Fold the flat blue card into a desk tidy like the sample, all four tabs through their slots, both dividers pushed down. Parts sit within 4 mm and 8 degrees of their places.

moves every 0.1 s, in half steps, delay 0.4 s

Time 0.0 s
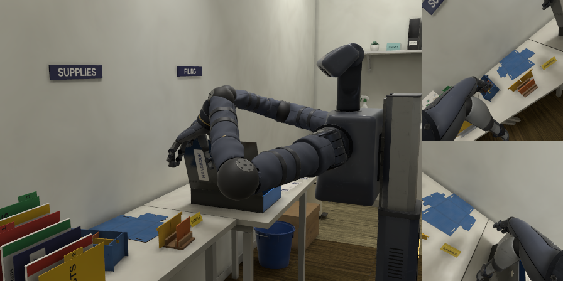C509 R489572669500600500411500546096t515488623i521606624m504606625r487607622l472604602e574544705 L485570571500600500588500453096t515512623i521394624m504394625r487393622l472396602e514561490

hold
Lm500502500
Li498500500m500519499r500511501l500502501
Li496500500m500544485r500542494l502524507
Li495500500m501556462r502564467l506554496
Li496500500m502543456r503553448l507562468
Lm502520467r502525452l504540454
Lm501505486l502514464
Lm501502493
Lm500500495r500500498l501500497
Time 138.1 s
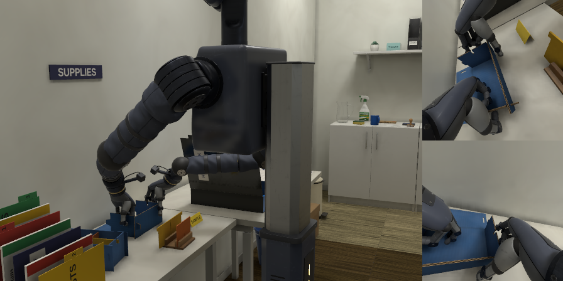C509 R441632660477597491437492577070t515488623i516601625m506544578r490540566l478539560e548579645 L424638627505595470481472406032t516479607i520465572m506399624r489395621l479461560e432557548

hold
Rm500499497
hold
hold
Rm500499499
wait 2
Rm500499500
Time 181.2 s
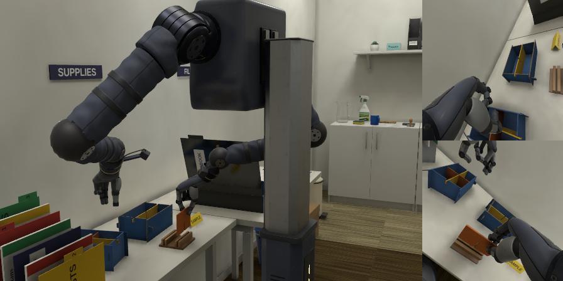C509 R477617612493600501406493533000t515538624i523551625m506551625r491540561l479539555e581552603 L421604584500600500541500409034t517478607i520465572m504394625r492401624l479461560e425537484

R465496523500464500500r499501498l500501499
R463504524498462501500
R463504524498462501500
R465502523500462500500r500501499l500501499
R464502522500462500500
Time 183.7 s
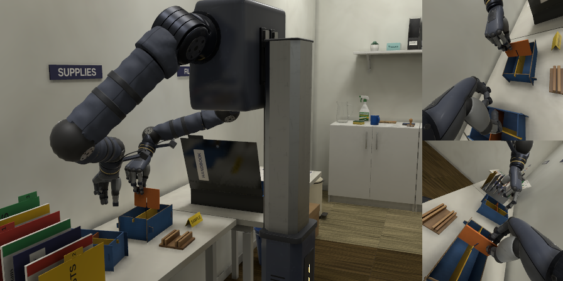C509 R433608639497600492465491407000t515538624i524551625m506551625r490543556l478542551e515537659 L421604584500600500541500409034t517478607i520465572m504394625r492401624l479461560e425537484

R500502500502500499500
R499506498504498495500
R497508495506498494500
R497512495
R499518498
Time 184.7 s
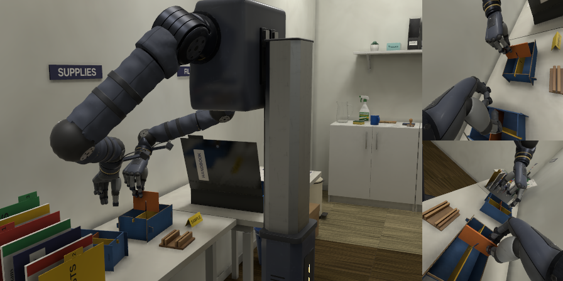C509 R433611639500600494468495406000t515538624i524551625m506551625r490543556l478542551e510537657 L421604584500600500541500409034t517478607i520465572m504394625r492401624l479461560e425537484

hold
hold
hold
R500500500501500497500
R500502500
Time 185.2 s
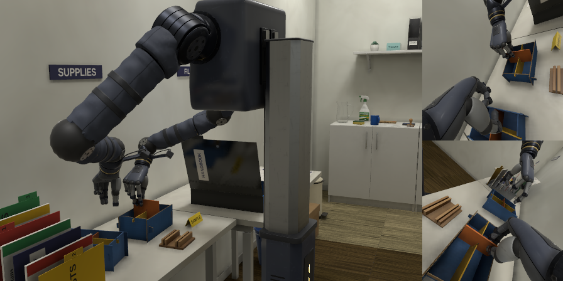C509 R433619638500600494467494406000t515538624i524551625m506551625r490543556l478542551e507539653 L421604584500600500541500409034t517478607i520465572m504394625r492401624l479461560e425537484

R498504501499500498500
R498506501499500498500
R499506498499500498500
R502508499
R500508500
R500510500
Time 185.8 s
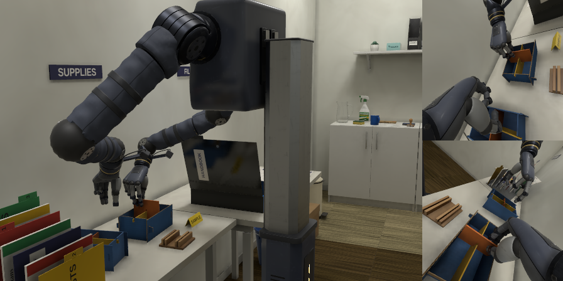C509 R433619639501600494467495406000t515538624i524551625m506551625r490543556l478542551e505539652 L421604584500600500541500409034t517478607i520465572m504394625r492401624l479461560e425537484

hold
hold
hold
R500508500
R500516500
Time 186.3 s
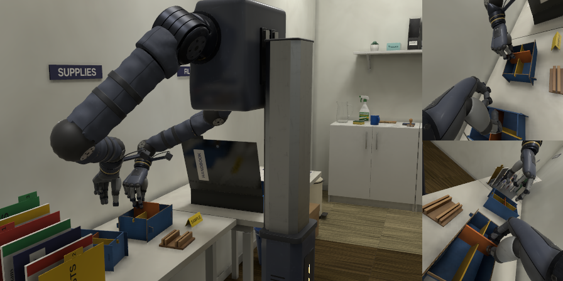C509 R433622639502600494467495406000t515538624i524551625m506551625r490543556l478542551e503539650 L421604584500600500541500409034t517478607i520465572m504394625r492401624l479461560e425537484

R500520500
R500522500
R499524498
R500524500
R500526500
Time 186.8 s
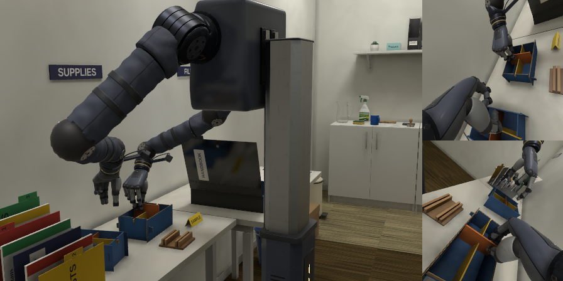C509 R432624639502600493467495406000t515538624i524551625m506551625r490543556l478542551e502539649 L421604584500600500541500409034t517478607i520465572m504394625r492401624l479461560e425537484

R500524500
R500514500
hold
hold
hold
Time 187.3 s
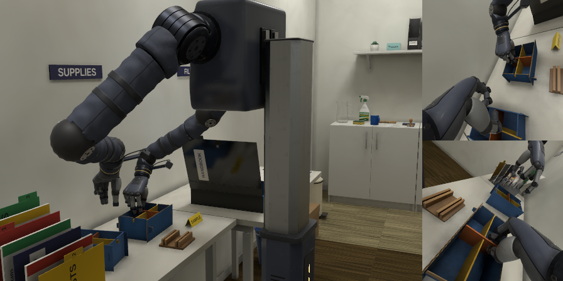C509 R432630639502600493467494406000t515538624i524551625m506551625r490543556l478542551e496539643 L421604584500600500541500409034t517478607i520465572m504394625r492401624l479461560e425537484

R503506501t501510497i499496499m500495498
R503502501t499500500i500499500m500499500
R503500501t500498500i500501500m500501500
R503496501t500497500i500503500m500503500
R503482501t500497499i500506500m500504499
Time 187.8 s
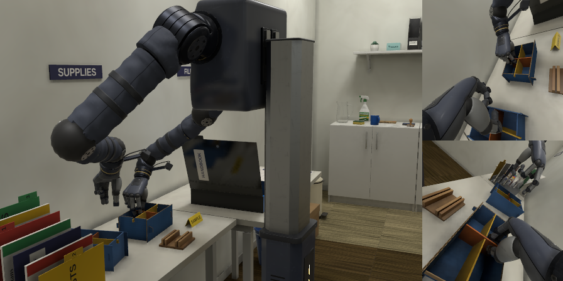C509 R432631638502600493467494406000t515539624i524552625m506551625r490543556l478542551e493538642 L421604584500600500541500409034t517478607i520465572m504394625r492401624l479461560e425537484

R501466502t500493500i500510500m500510500r500499502l500499501
R504448502t500489500i500514500m500514500r500496503l501497503
R507434503t500492501r500499505l500499504e548488550
R516428509t500495500m500507500r500499504l500499503e553482554
R525426512r500501505l500501504e556480552
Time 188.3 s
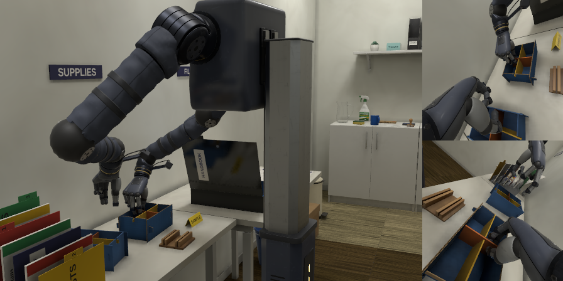C509 R432629638502600494467495406004t515535624i524555626m506554625r490543556l478542551e498540645 L421604584500600500541500409034t517478607i520465572m504394625r492401624l479461560e425537484

R529430512m500501500r500499505l501499504
R527438511l501499504
R523452509r500500502
R514466507r500500501
R508482504
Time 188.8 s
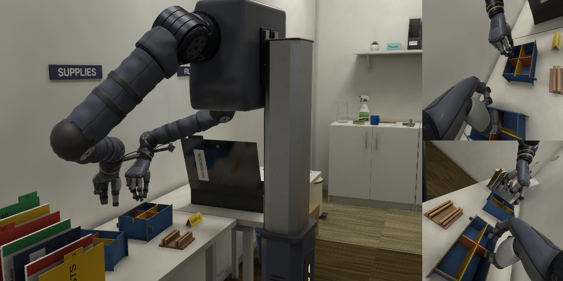C509 R436611640502600494467495406028t515526624i524568626m506568625r490541561l478540555e511537658 L421604584500600500541500409034t517478607i520465572m504394625r492401624l479461560e425537484

hold
R500500500
hold
hold
hold
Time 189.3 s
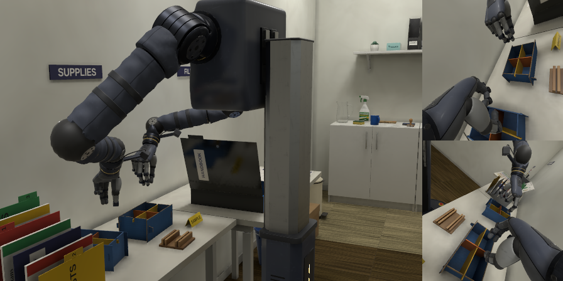C509 R441600643502600494467495406028t515525624i524569626m506568625r490540566l479539559e520533664 L421604584500600500541500409034t517478607i520465572m504394625r492401624l479461560e425537484

hold
hold
hold
hold
hold
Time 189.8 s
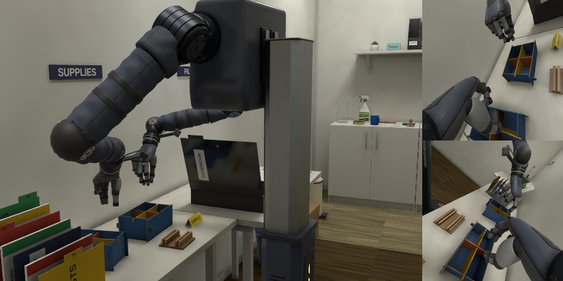C509 R441600643502600494467495406028t515525624i524569626m506568625r490540566l479539559e520533664 L421604584500600500541500409034t517478607i520465572m504394625r492401624l479461560e425537484

hold
hold
hold
hold
hold
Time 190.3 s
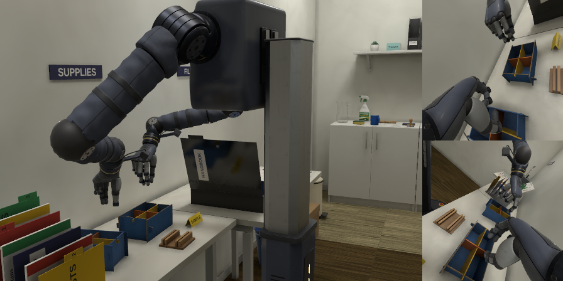C509 R441600643502600494467495406028t515525624i524569626m506568625r490540566l479539559e519533664 L421604584500600500541500409034t517478607i520465572m504394625r492401624l479461560e425537484

done
